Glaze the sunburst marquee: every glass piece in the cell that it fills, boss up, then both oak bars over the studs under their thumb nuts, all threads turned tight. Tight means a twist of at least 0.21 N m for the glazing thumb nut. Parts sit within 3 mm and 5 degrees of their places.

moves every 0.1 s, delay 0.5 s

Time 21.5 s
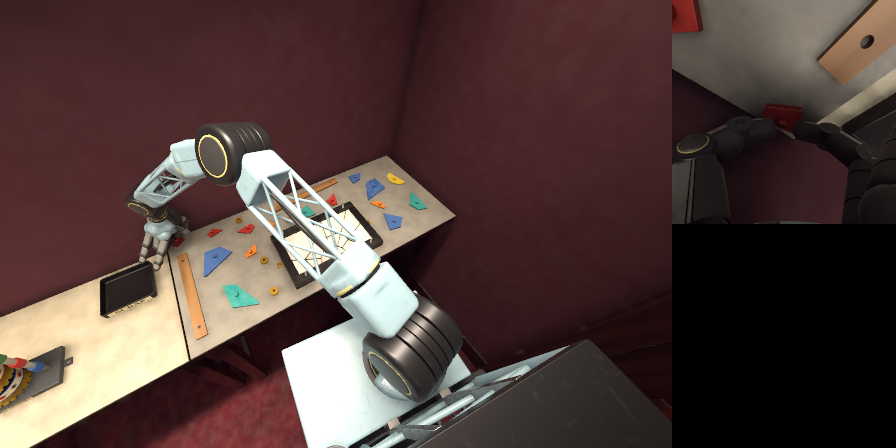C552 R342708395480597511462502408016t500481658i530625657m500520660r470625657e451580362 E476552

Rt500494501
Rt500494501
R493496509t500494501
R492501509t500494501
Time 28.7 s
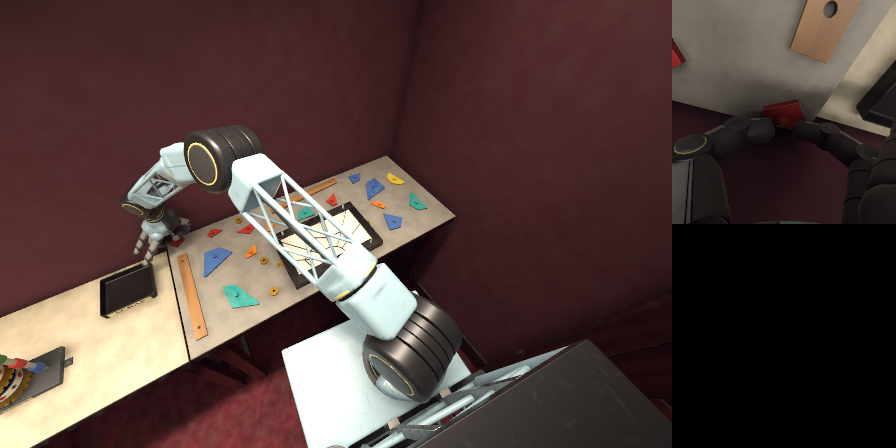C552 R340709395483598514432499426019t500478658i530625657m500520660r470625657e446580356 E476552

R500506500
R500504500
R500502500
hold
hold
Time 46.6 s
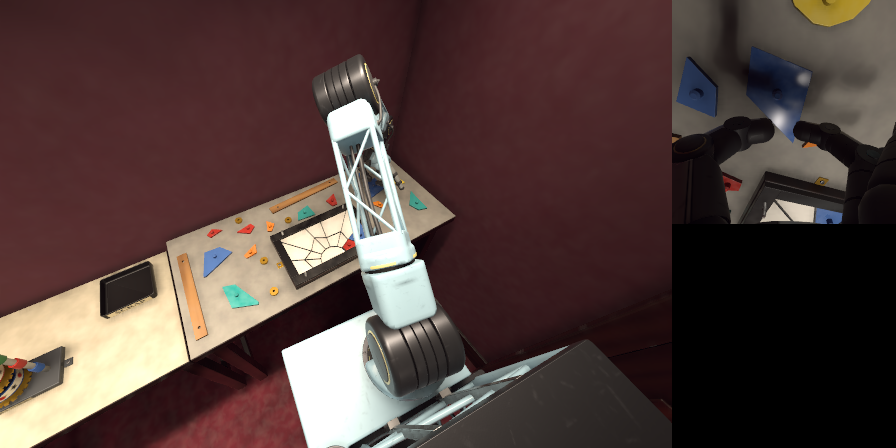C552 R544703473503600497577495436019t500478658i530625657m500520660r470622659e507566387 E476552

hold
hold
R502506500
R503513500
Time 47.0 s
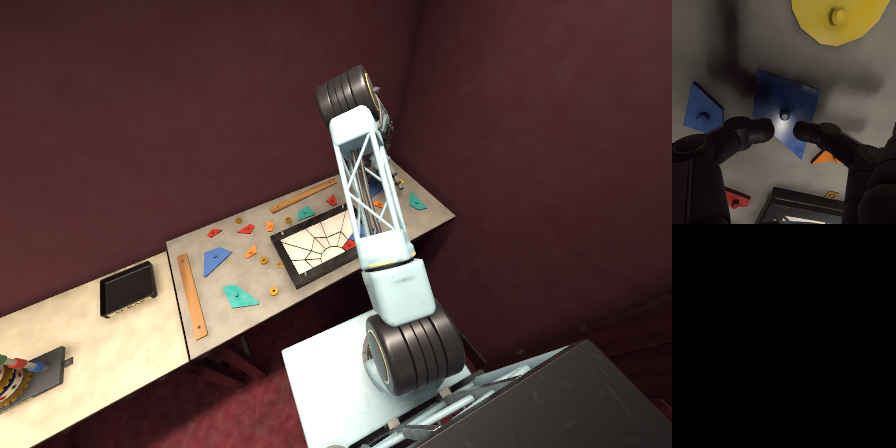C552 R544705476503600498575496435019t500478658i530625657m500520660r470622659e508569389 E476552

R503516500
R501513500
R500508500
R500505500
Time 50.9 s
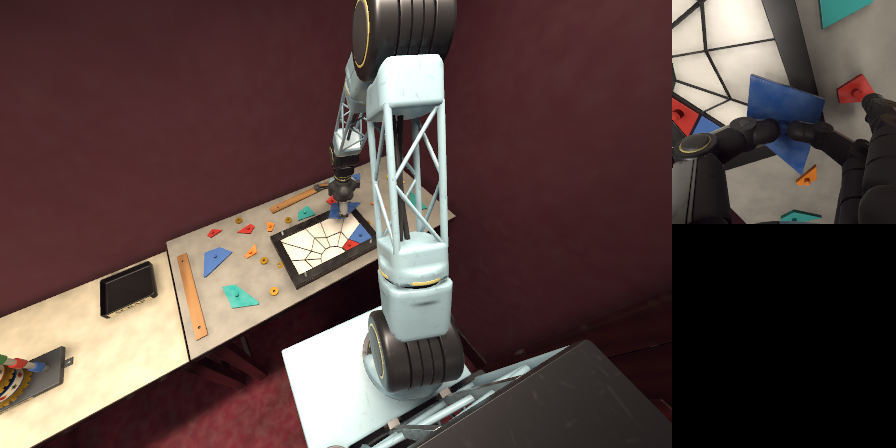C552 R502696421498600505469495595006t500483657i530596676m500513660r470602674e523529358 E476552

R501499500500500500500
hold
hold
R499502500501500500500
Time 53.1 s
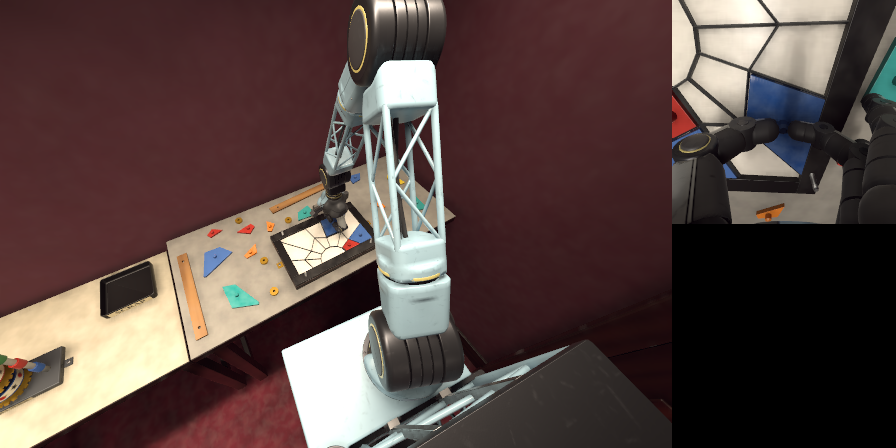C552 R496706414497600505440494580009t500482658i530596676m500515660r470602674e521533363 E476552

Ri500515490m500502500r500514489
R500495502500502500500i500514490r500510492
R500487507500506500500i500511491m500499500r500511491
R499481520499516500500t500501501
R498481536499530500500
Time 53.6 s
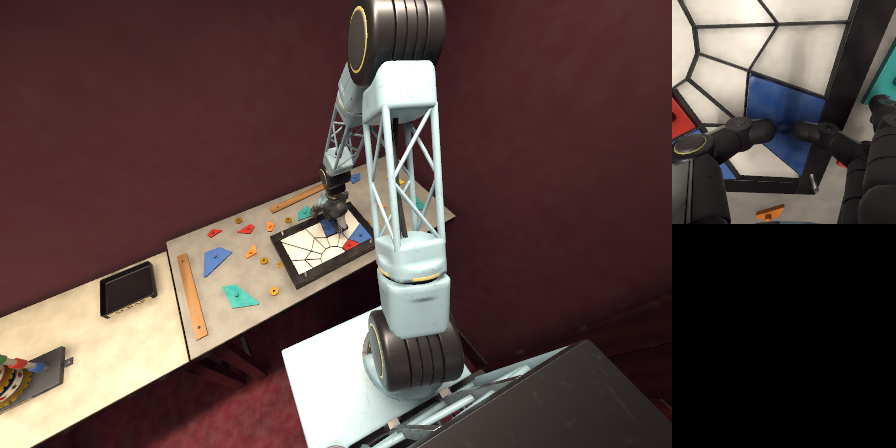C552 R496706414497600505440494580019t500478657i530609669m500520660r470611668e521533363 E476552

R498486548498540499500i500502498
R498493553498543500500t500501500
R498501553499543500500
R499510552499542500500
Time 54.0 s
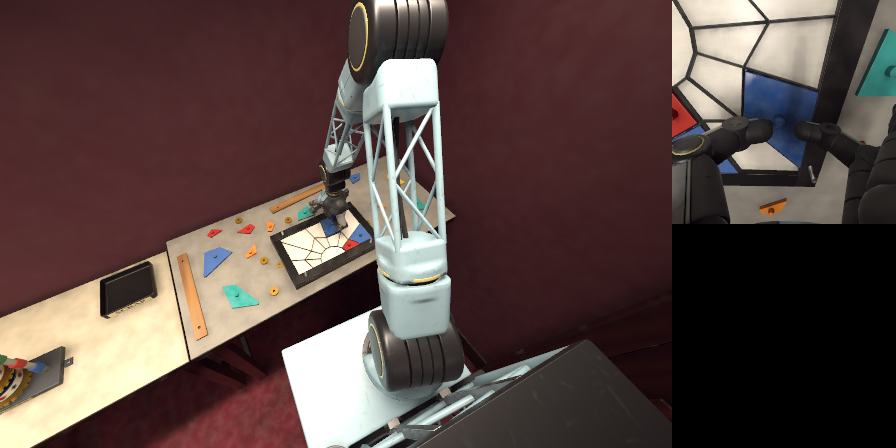C552 R496701418497600505450494587021t500476658i530623659m500520660r470623659e521531362 E476552

R499516542499535500500
R500519526500522500500
R500515512501510500500
R500507504
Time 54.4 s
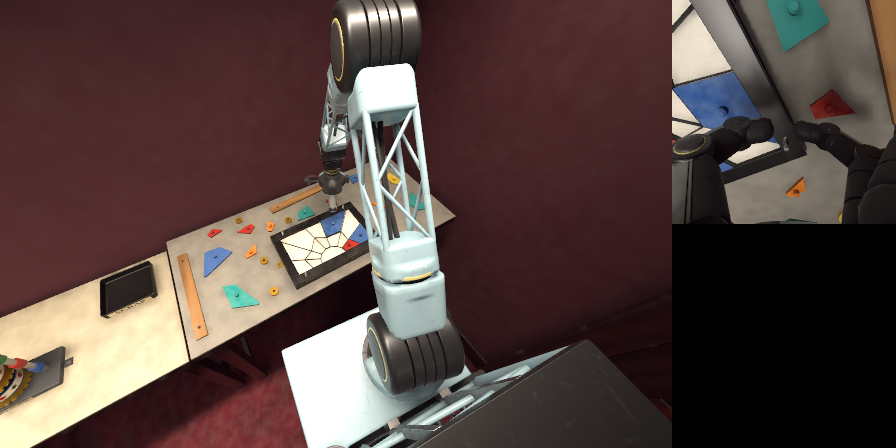C552 R495698440500600503511498599019t500477658i530624657m500520660r470624658e511538367 E476552

R500502501
hold
R500500499501500500500
hold
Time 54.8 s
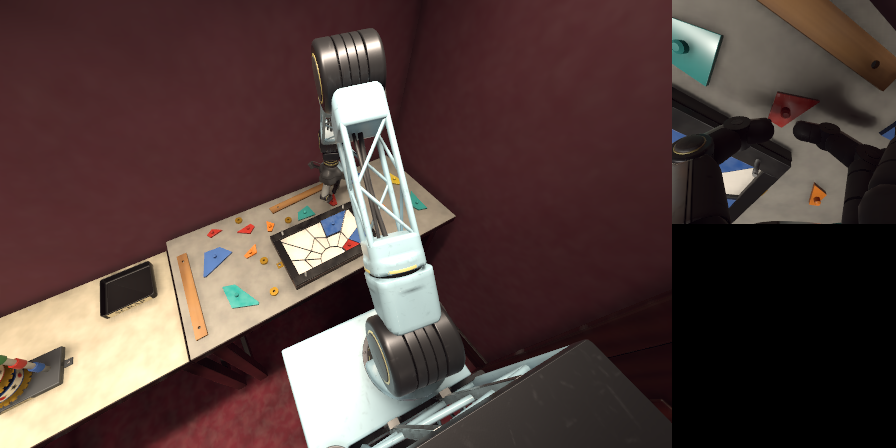C552 R495705453501600500547499588019t500477658i530625657m500520660r470624657e505549375 E476552

hold
R501506500
R501513500
R501515500
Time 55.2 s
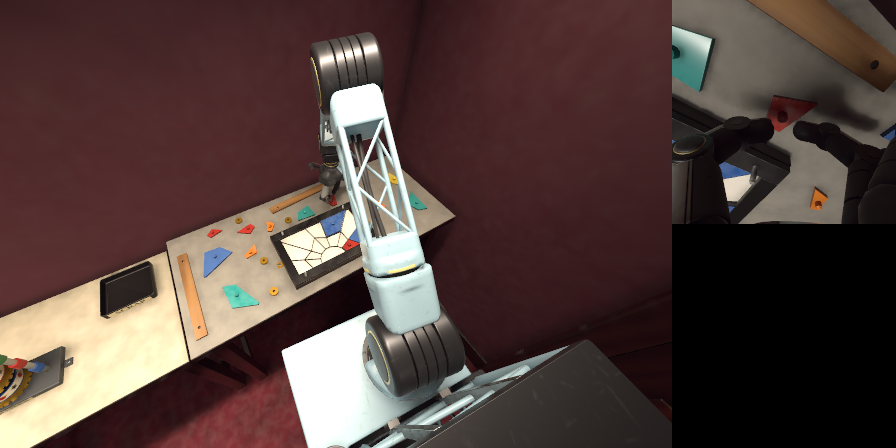C552 R495705453501600502547498588019t500477658i530625657m500520660r470624657e505550375 E476552

R500513500
R500508500
R500505500
hold
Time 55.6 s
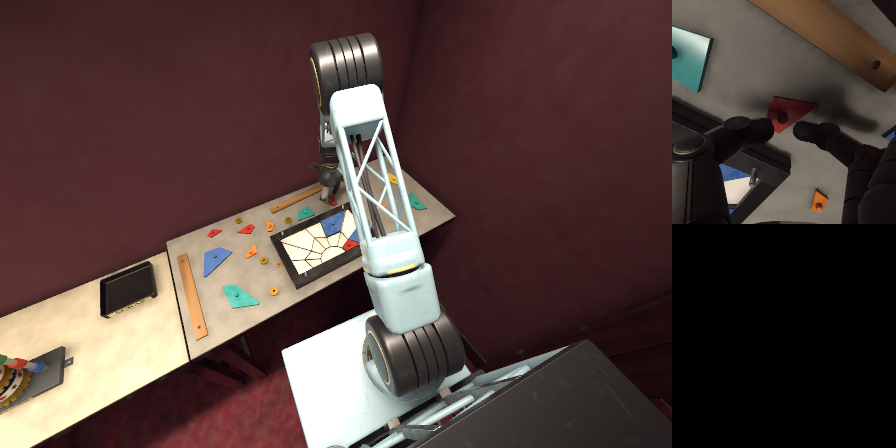C552 R495708453501600502547498588019t500477658i530625657m500520660r470624657e505551376 E476552

hold
R501501499t500501500m500498500
Rt500505500m500495500
Rm500495500
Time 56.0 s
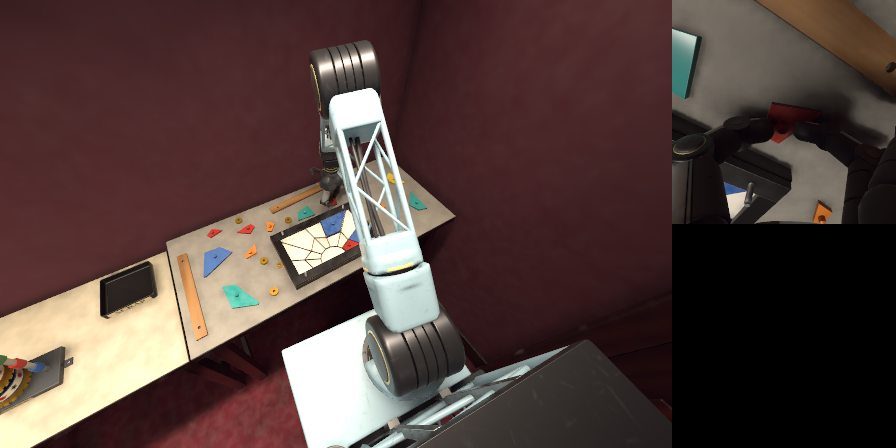C552 R495712453501600502547498588019t500477658i530625657m500520660r470624657e505554378 E476552

Rm500495500
Rt500503500m500495500
Rt500501499i500499501m500496498
Rt500506496i500494505m500488493r500497502
Rt500511493i500493506m500480487r500493506
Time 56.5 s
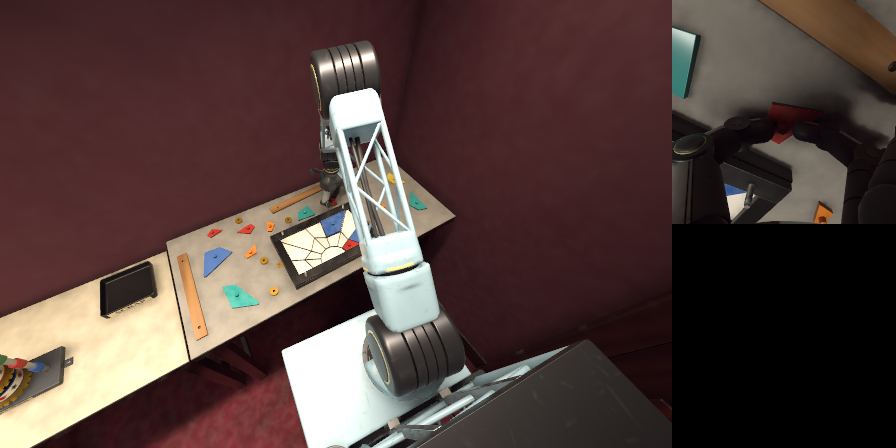C552 R495712453501600502547498588014t500479658i530625657m500517660r470624657e505553378 E476552

Rt500512492i500492506m500479486r500492507
Rt500513493i500492506m500479487r500492506
Ri500508493r500507494
Ri500509493r500505496
Rt500513493i500509492r500505496
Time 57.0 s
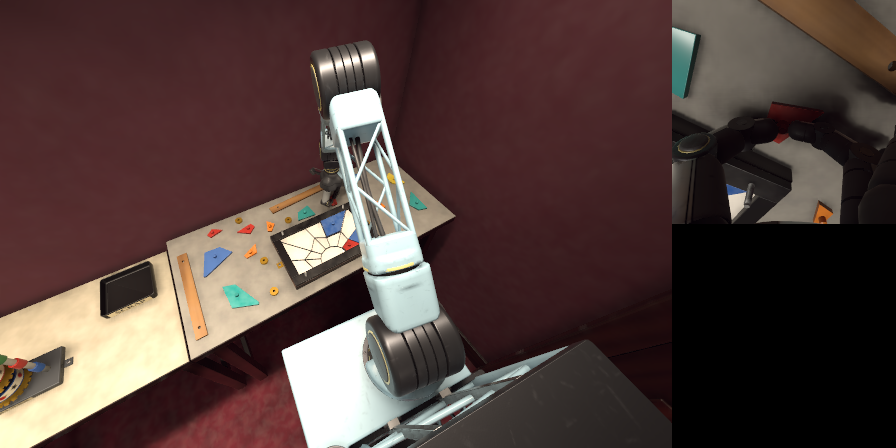C552 R495712453501600502547498588008t500482657i530622659m500514659r470622659e505554378 E476552

Ri500504496r500505496
Rm500478487r500505496
hold
Rr500504496
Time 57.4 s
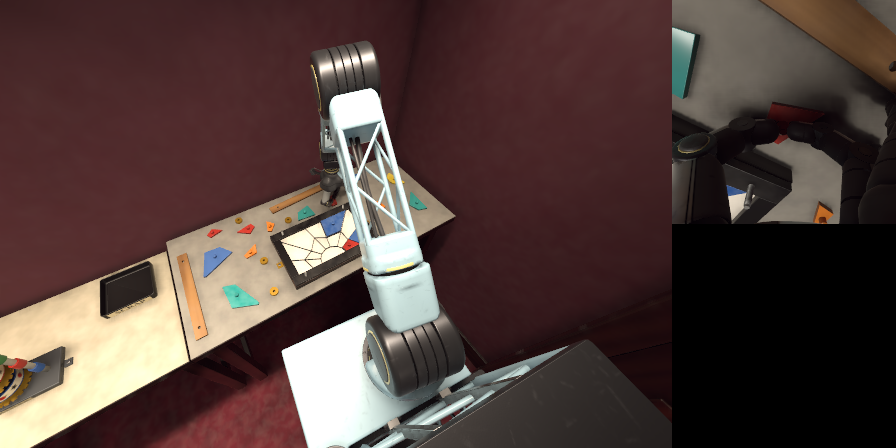C552 R495712453501600502547498588007t500483657i530619661m500513659r470617664e505554378 E476552

hold
R500500500
hold
hold
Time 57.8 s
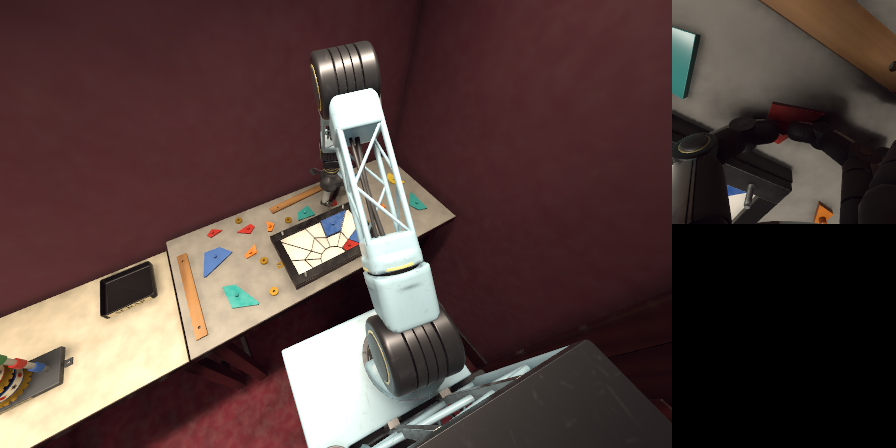C552 R495712453501600502547498588007t500483657i530626656m500513659r470623658e505554378 E476552

R500490497500501500500
R500479493500502500500
R501471480500504500500
R502470467500507500500
R501474457500510500500
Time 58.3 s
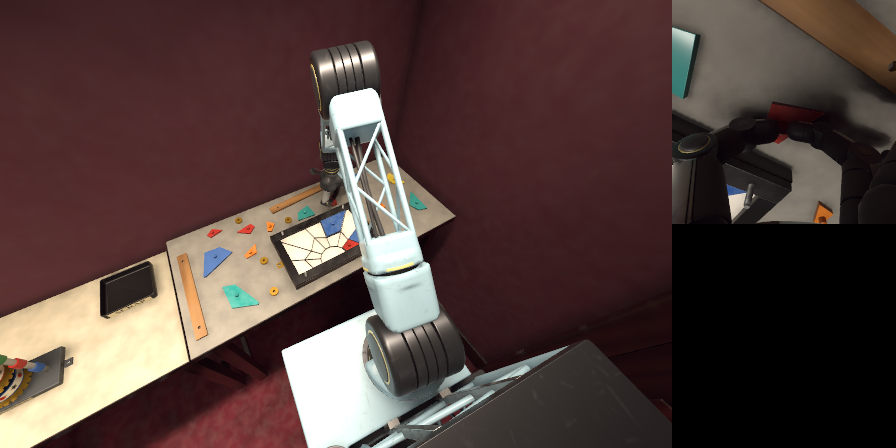C552 R495712453501600502547498588007t500483657i530626655m500513660r470627655e505554378 E476552

R501480450500511500500
R502487447499512500500
R502493446499512500500
R502498446499512500500
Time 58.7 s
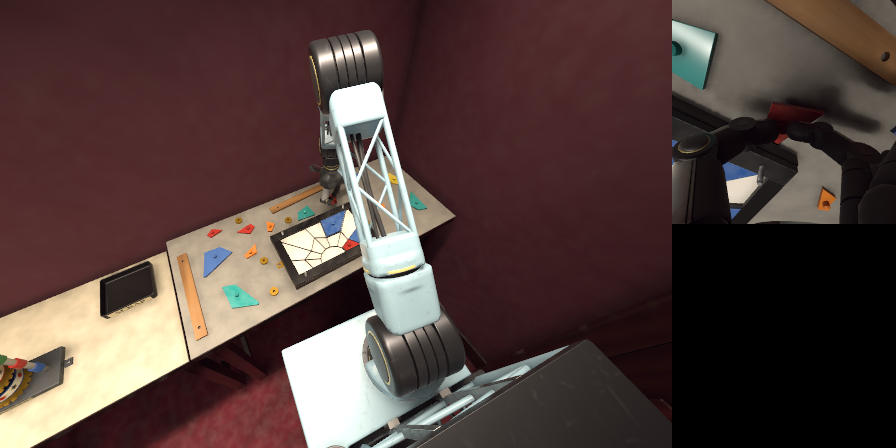C552 R496703446501600502551498586007t500483657i530626655m500513660r470627655e505543369 E476552

R501502447499512500500
R502507449499511499500
R502513453499510499500
R501516467500507500500
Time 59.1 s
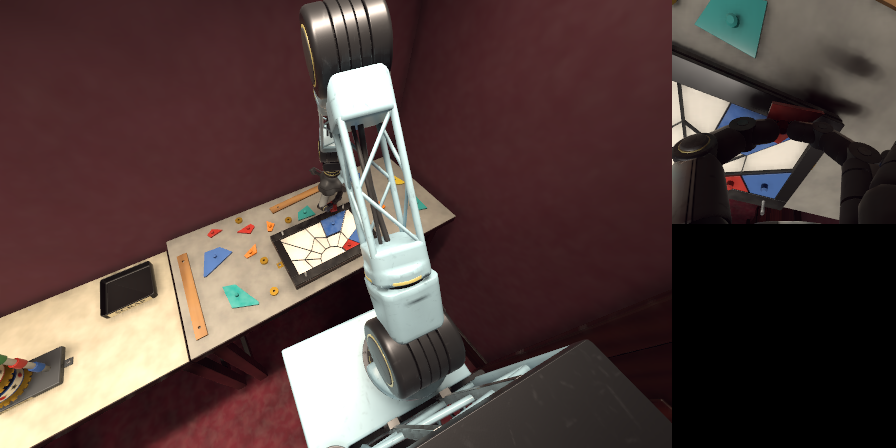C552 R497695425500600502565498576007t500483657i530626655m500513660r470627655e504530355 E476552

R501516482500504500500
R501510493
hold
hold
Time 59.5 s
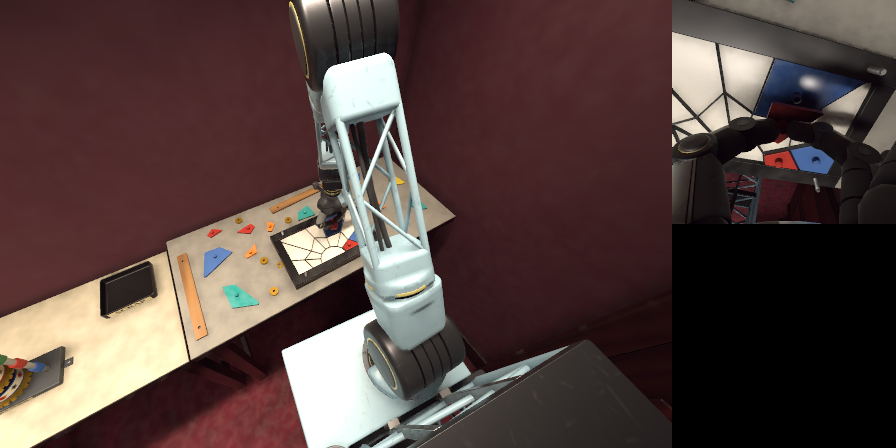C552 R498697402501600502577498563007t500483657i530626655m500513660r470627655e501525347 E476552

hold
R500502500500499500500
R500505500500498500500
R500506500500498500500
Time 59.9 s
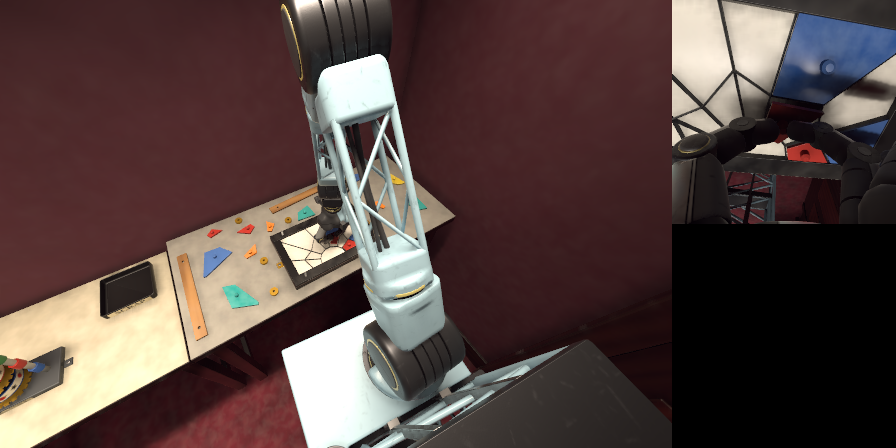C552 R498703395501600502581497559007t500483657i530626655m500513660r470627655e500527348 E476552

R499505501
R499504500
R500504500
R501503500
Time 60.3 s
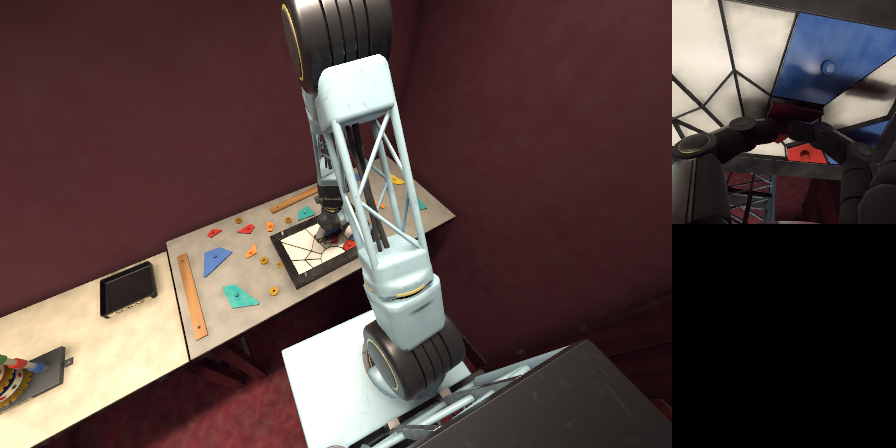C552 R498703395501600502580498560007t500483657i530626655m500513660r470627655e500527349 E476552

hold
R500501500
hold
Rt500510495m500483491
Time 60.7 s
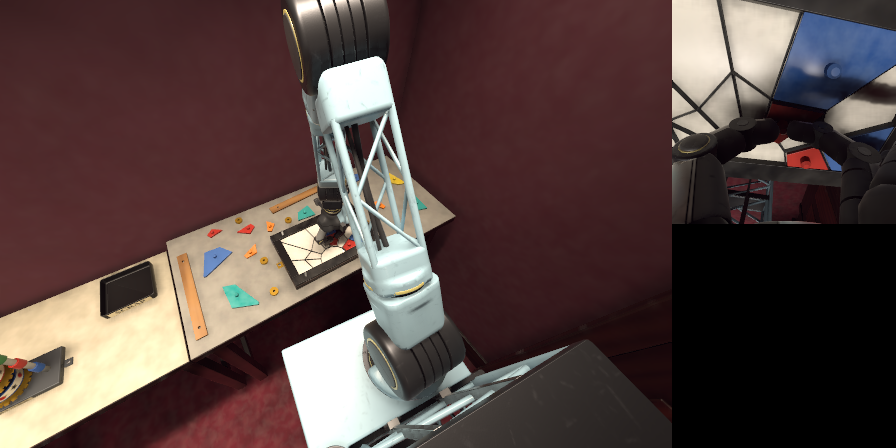C552 R498705395501600502579498561007t500483657i530626655m500513660r470627655e500529351 E476552

Rt500503498m500494497
Rt500499500m500499500
Rm500501500
Rt500499500
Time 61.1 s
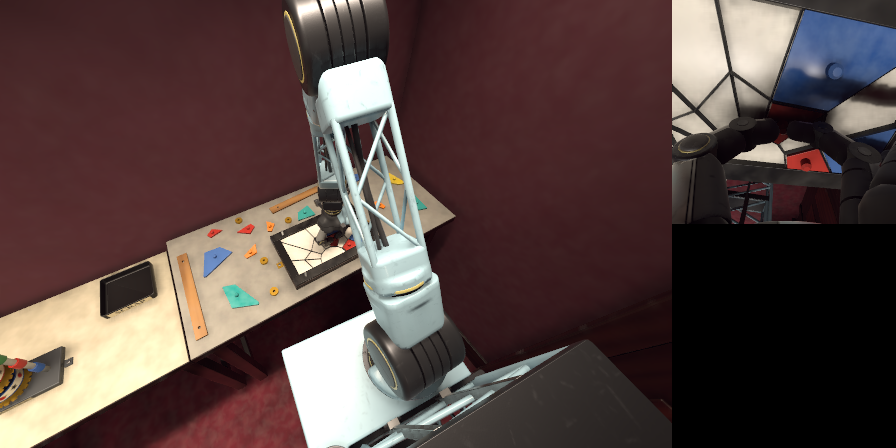C552 R498706395501600502579498561007t500483657i530626655m500513660r470627655e500529351 E476552

Rt500499500m500501500
Rt500497500m500502500
Rt500495500i500500501m500506499r500499501
Rt500494500i500499501m500506499
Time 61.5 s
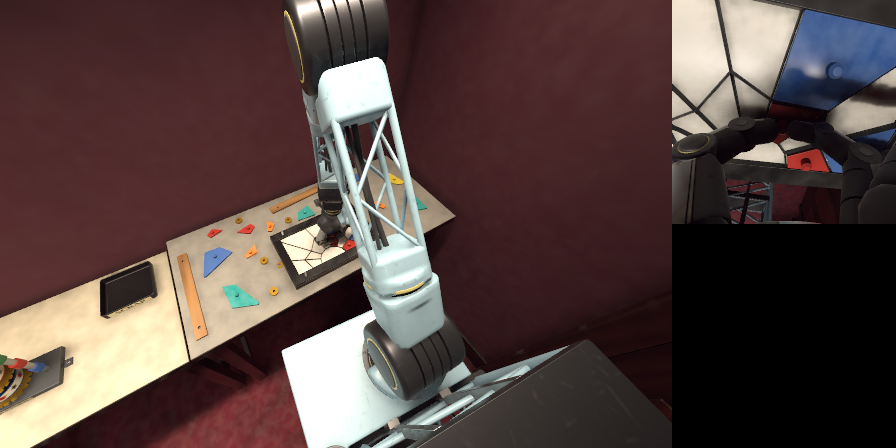C552 R498706395501600502579498561011t500481657i530626655m500515660r470627655e500529351 E476552

Rt500497501m500504500
R500498501t500500501r500499501
R497492504r500499501
R492485510t500502500m500499500
R482482521
R473483533
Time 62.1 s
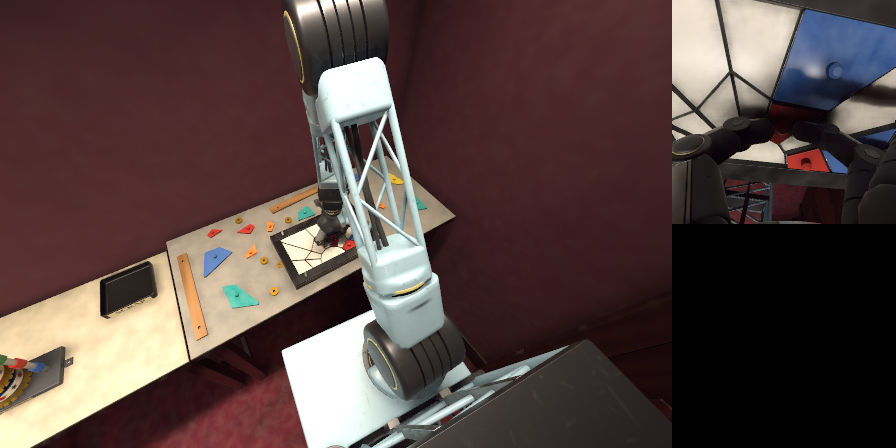C552 R498706395501600502579498561021t500476657i530625656m500520660r470626656e500529351 E476552

R467488540e485509504
R465493542e484514510
R466499543i500500501e481519514
R465503542
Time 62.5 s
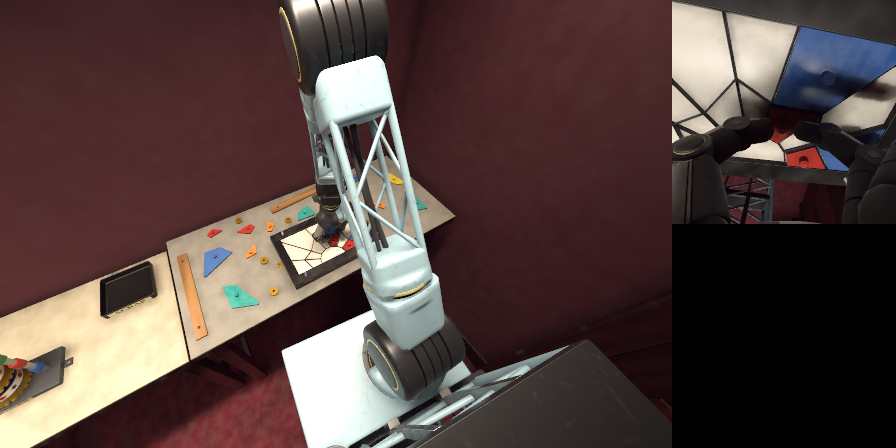C552 R494701400501600502579498561019t500477658i530625656m500520660r470625657e498527348 E476552

R467508541
R471513537
R479517526
R487517514
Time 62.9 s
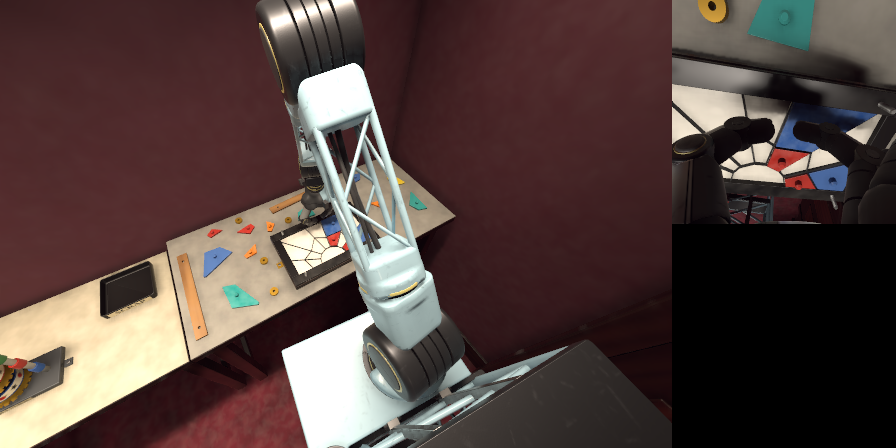C552 R479697418502600502579498561019t500478658i530625656m500520660r470625657e490533351 E476552

R495510505
R500503501
hold
hold
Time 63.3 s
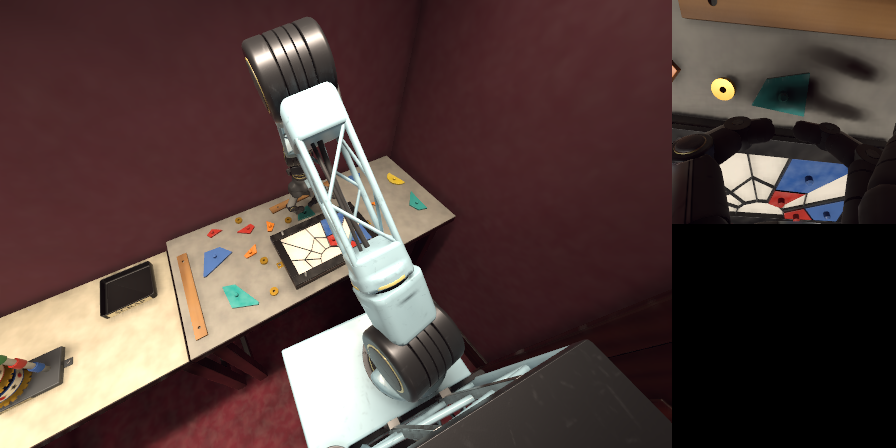C552 R467702433502600501579498561019t500478658i530625657m500520660r470625657e483544359 E476552

R501507500
R501513501
R501515501
R501513501
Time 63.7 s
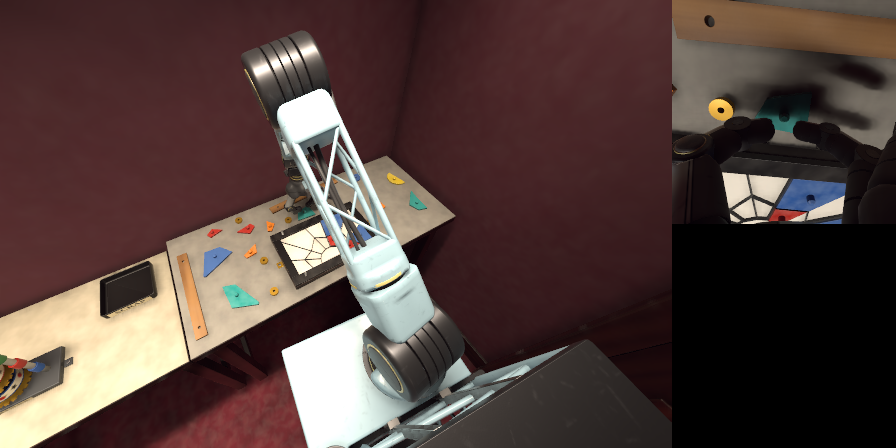C552 R465705434501600502579498561019t500478658i530625657m500520660r470625657e482546361 E476552

R501508500
R500505500
hold
hold
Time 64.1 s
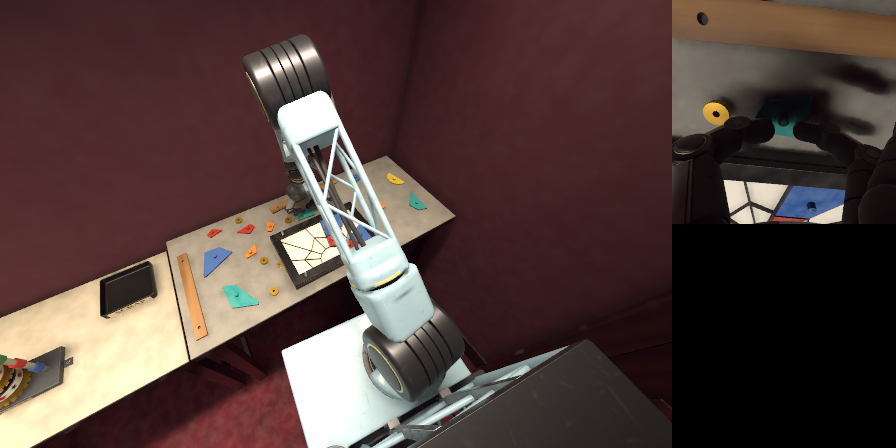C552 R466710434501600502579498561019t500478658i530625657m500520660r470625657e481549363 E476552

hold
Rt500501500m500498500
Rt500504500m500495500
hold
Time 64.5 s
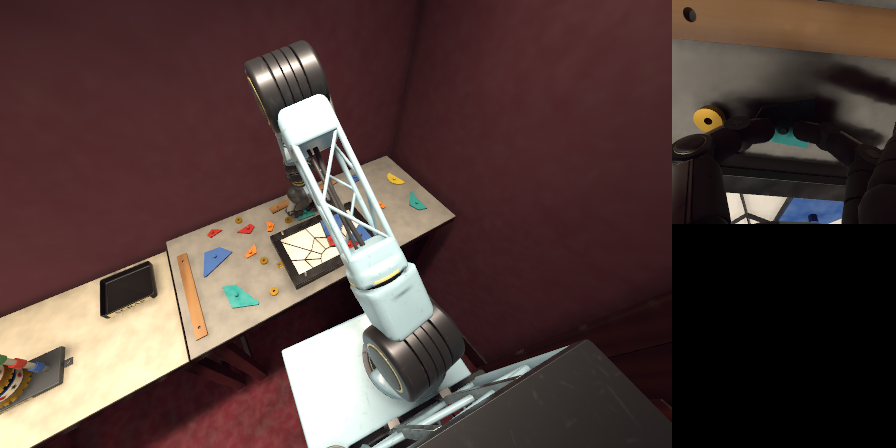C552 R466712435501600502579498561018t500478658i530625657m500520660r470625657e481551365 E476552

Rt500504500m500495500
Rt500504500m500495500
Rt500501499m500496498r500499501
Rt500506497i500496504m500488493r500494505
Rt500510493i500493506m500480487r500493506
R500498500t500512492i500493506m500479486r500493506
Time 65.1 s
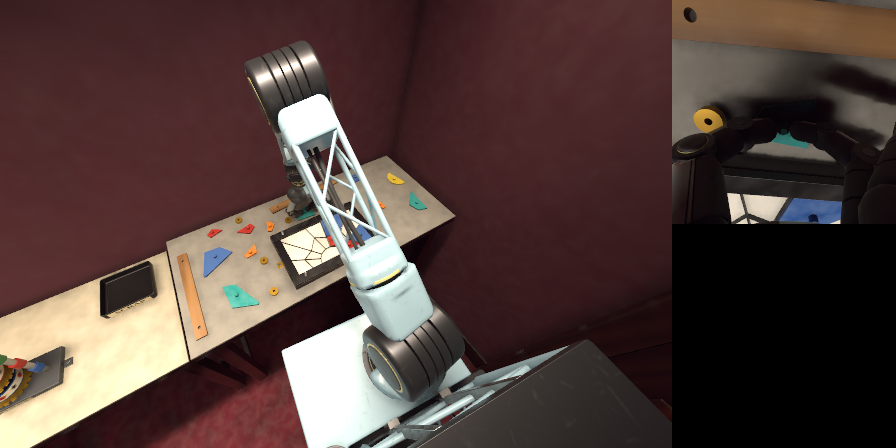C552 R466712435501600502579498561011t500481658i530625657m500515660r470625657e481551365 E476552

R501489498500497500500t500514493i500492506m500478487r500492506
R503478495500493500500i500492506r500492506
R507468486500480500500i500492506r500492506
R511465477500467500500i500492505r500492505
R514472472500459500500t500513492i500492505m500478486r500492505
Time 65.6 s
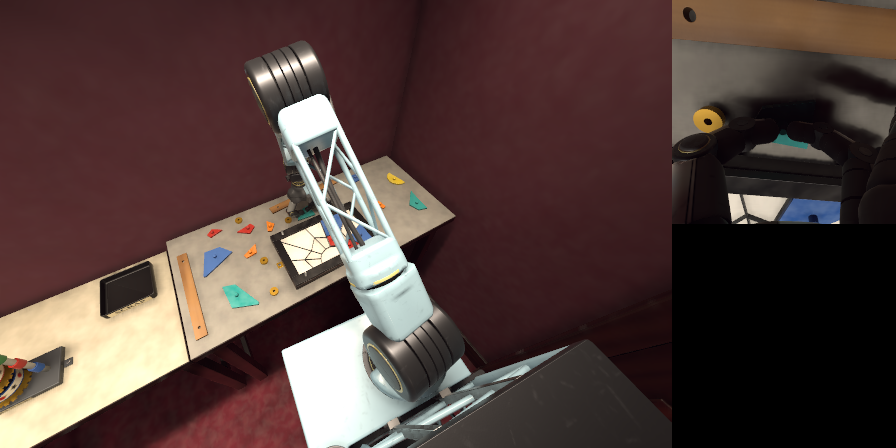C552 R466712435501600502579498561007t500482657i530619662m500513659r470619662e481550364 E476552

R516483470500456500500i500493505r500492505
R515492469499456499500i500492505r500492504
R515498469499456499500i500495503
R515505470499456500500i500501499r500496502
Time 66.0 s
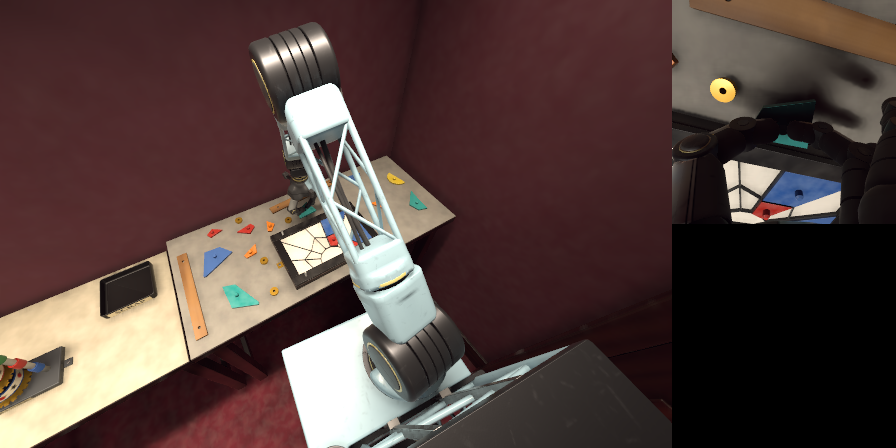C552 R468700429500600503558497581007t500483657i530610668m500513660r470610669e489539358 E476552

R514511473499459500500i500501499r500495502
R510516480500470500500i500499500r500495502
R506518488500482500500
R503512495499492500500i500497502
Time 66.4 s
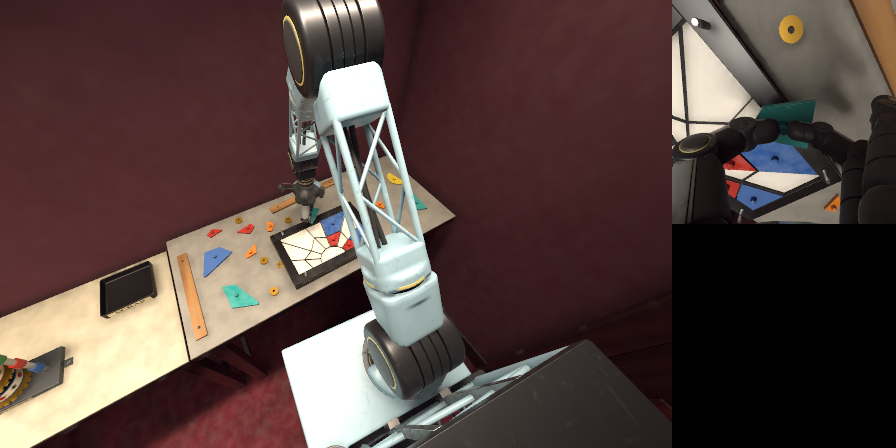C552 R475695416499600503495497600007t500483657i530601674m500513660r470600674e502530354 E476552

Ri500496502
hold
Ri500499500
Ri500499500
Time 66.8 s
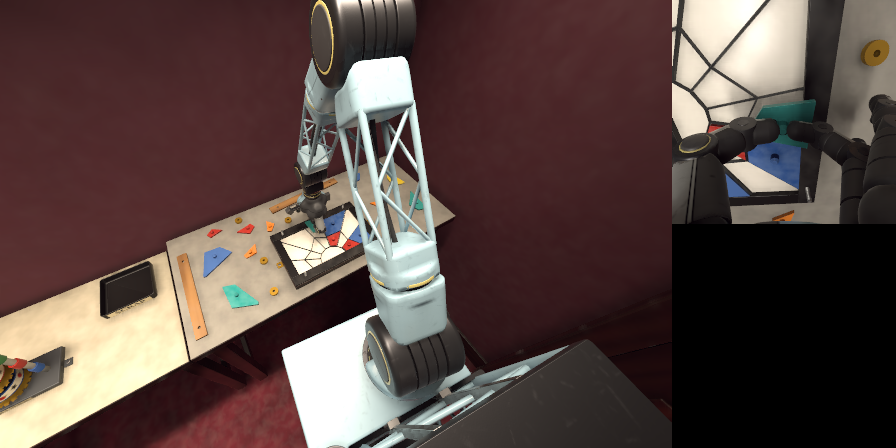C552 R479701407498600503450496586007t500483657i530601674m500513660r470595676e509530357 E476552

R500502499
R499504499i500498501
R499505499501499500500
R500505500
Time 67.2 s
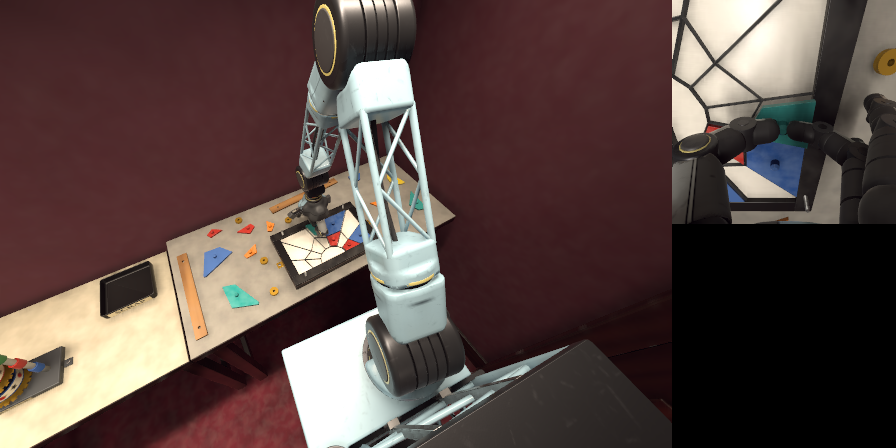C552 R480702406498600502448497585007t500483657i530597676m500513660r470595676e510531358 E476552

R500504500
R500504500
hold
hold
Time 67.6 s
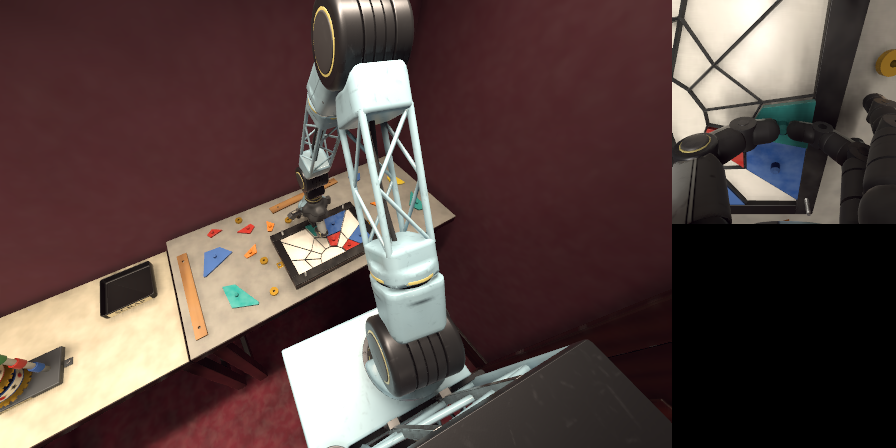C552 R479704406498600502448497585007t500483657i530596676m500513660r470595676e509532358 E476552

hold
Rt500510494i500499500m500483490
Rt500504498m500494497
Rt500499500i500501500m500499500
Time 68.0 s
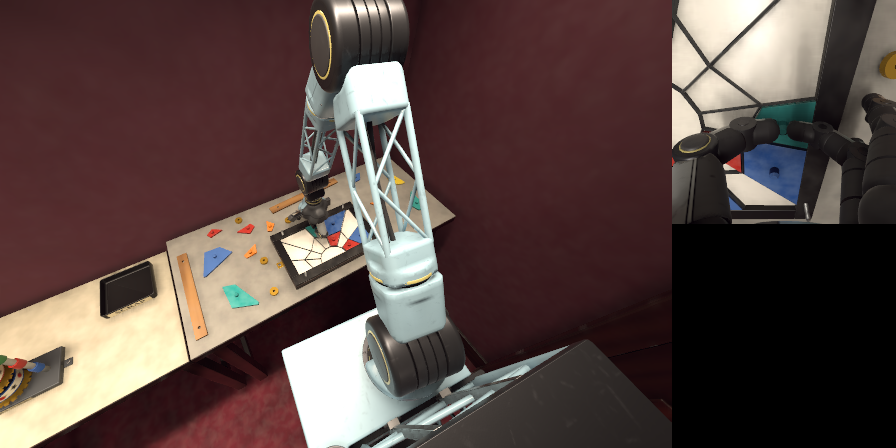C552 R479706406498600503447496585007t500483657i530596676m500513660r470595676e508533359 E476552

Ri500501500m500501500
Rt500499500
Rt500499500m500501500
Rt500497500m500502500
Rt500494500i500509495m500506499r500510495
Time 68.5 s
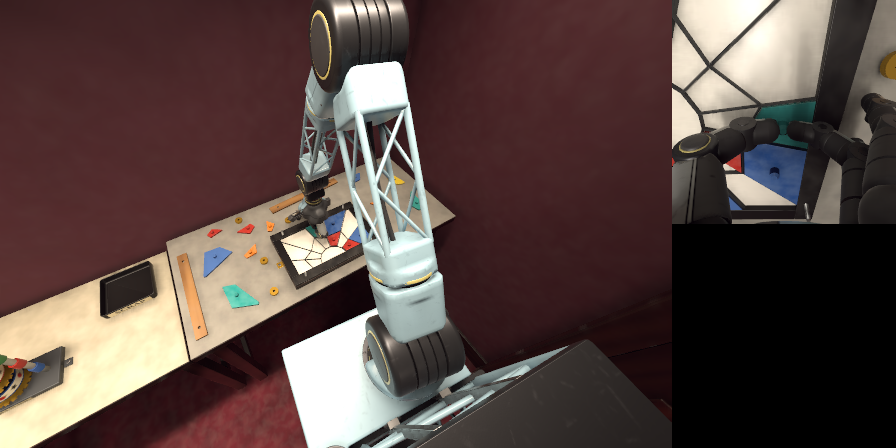C552 R479706406498600503447496585007t500483657i530595676m500514660r470595676e508533359 E476552

Ri500516491m500506499r500519489
Rt500498500i500521487m500504499r500520489
R499499500i500519487m500501500r500519487
R493492501500497500500r500512491
R483485501500493500500i500508493r500509493
R466482503500485499500
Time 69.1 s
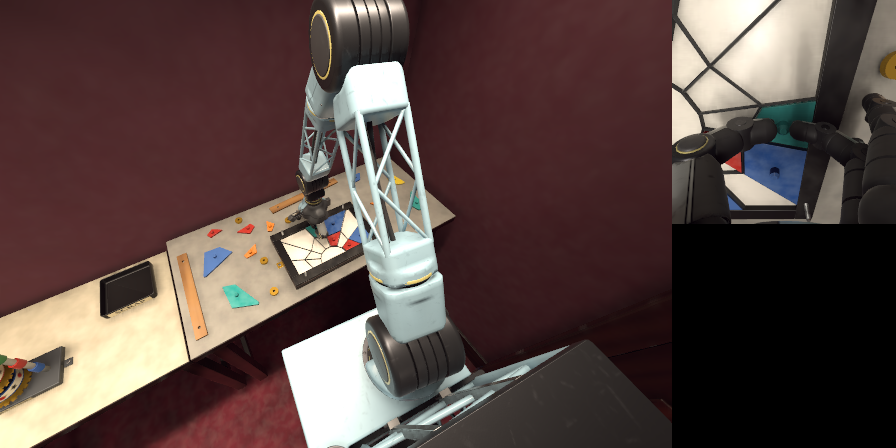C552 R479706406498600503448496585016t500478658i530599674m500518660r470599674e508533359 E476552

R451485505499479499500i500503497r500503497
R443490505499476499500i500505496
R442494505500475500500
R440496505500474500500
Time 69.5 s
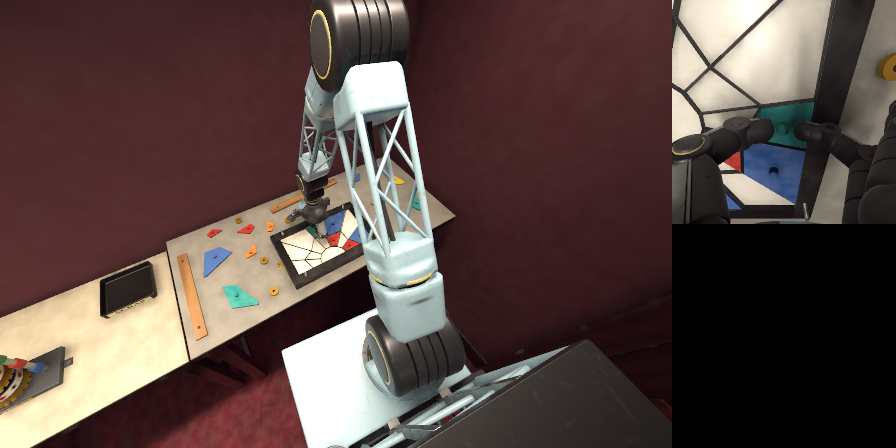C552 R477703406497600503445496583020t500477657i530621661m500521660r470620661e508531357 E476552

R439499506500474500500i500501499
R439502506500474500500
R441504505500474500500
R442508505500475500500
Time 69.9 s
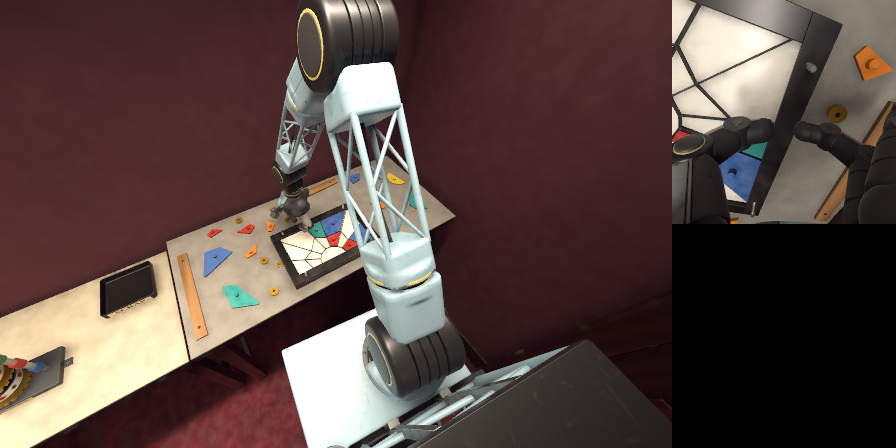C552 R456698408498600501421498562020t500477657i530622659m500520660r470624657e501534358 E476552

R446513505500477501500
R460516503500483501500
R477516502501490501500
R490510501501496501500
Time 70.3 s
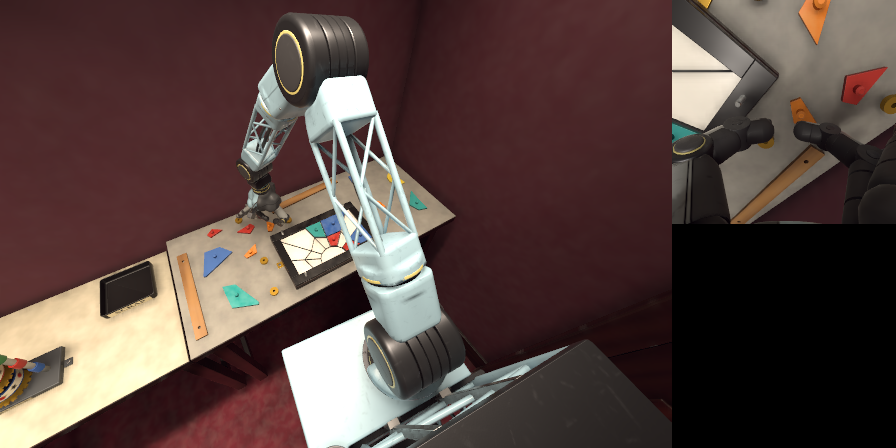C552 R429698410499600500403499526020t500477658i530625657m500520660r470624657e491543364 E476552

hold
hold
hold
R500500500500500500500
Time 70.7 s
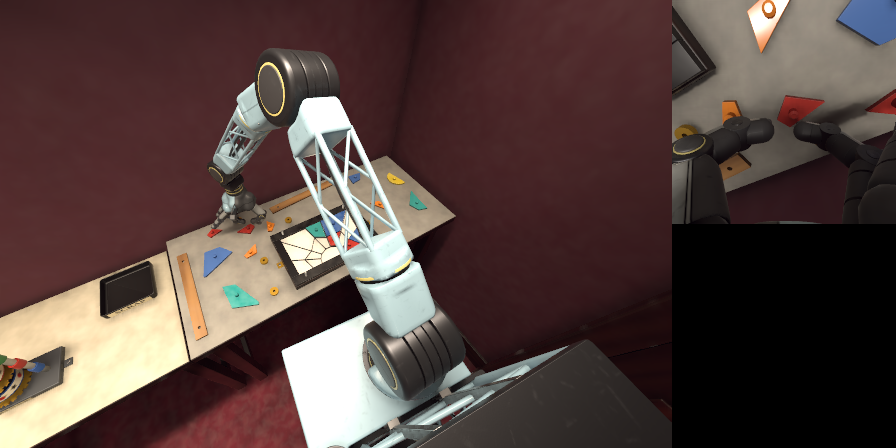C552 R409703411499600499400499496020t500477657i530625657m500520660r470624657e482555369 E476552

hold
R501503500
R501510500
R501514501
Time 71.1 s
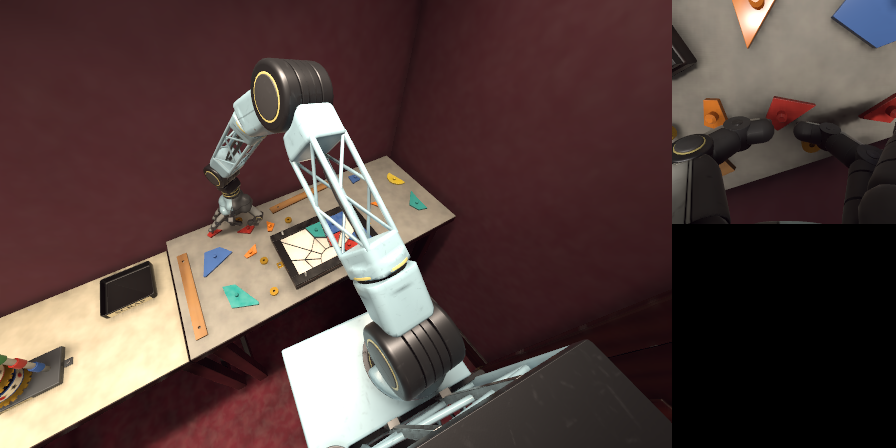C552 R407705412499600500400499494020t500477658i530625657m500520660r470624657e481556369 E476552

R500514501
R500510500
R500506500
R501503500
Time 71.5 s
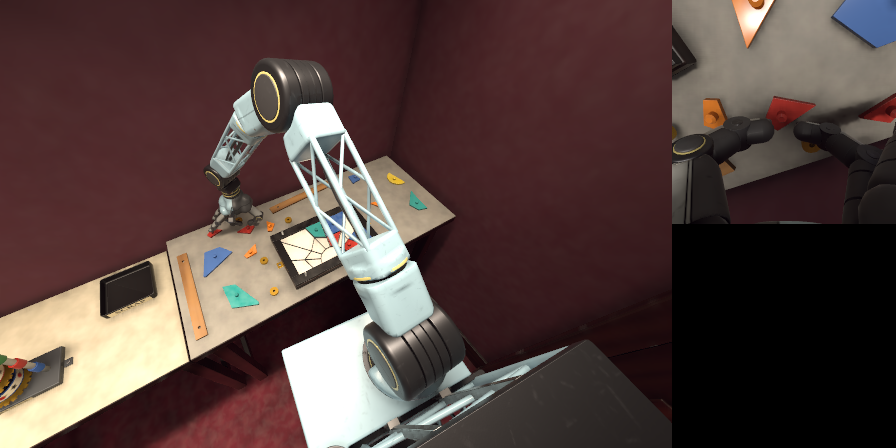C552 R407706412499600500400499494020t500477657i530625657m500520660r470624657e481557370 E476552

hold
hold
hold
Rt500503500m500497500
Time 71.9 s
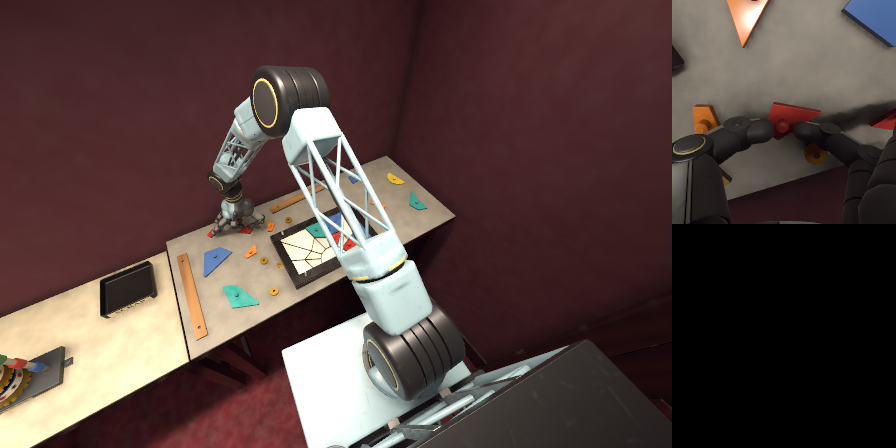C552 R408711412499600500400499494020t500477658i530625657m500520660r470624657e479560371 E476552

Rt500505500m500495500
hold
Rm500495500
Rt500498500m500495500
Rt500499500m500499500
